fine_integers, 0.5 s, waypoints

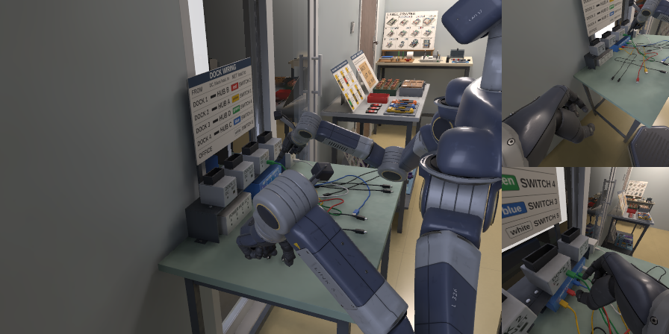R 642 -409 178, 54 1 -84, 14 -99 8, 13, tips 15 27 124, 15 67 126, 6 43 74, -10 40 66, -21 39 59. L 364 301 273, -16 -34 -93, -91 42 0, 14, tips 15 -26 124, 16 -68 126, 6 -43 74, -10 -41 66, -21 -39 59. Base. Camera 119 891 714, 41 -83 -38, -90 -42 -6
64233,-40895,17798,29664,2498,8790,1260,1501,2740,12409,1520,6684,12573,607,4316,7428,-979,4027,6578,-2102,3940,5918,36357,30090,27318,15084,-23631,2971,1407,1452,-2648,12415,1552,-6786,12580,600,-4325,7431,-965,-4064,6560,-2102,-3937,5929,0,0,0

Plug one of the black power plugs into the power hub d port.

60371,-28306,17365,29551,11731,9195,1206,1528,2783,12360,1473,6716,12616,600,4330,7457,-980,4030,6508,-2087,3949,5889,36342,30099,27345,15090,-23638,2969,1412,1467,-2679,12416,1544,-6814,12577,587,-4349,7400,-968,-4062,6548,-2076,-3940,5942,10,3,2
